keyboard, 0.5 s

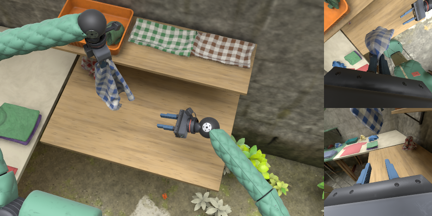R 7 1449 696, -93 24 26, 27 0 96, 40. L -207 1102 757, 0 100 0, 49 -1 -87, 8. Base. Camera 1705, 0 89 46, 100 -1 0

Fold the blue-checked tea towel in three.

L> x1
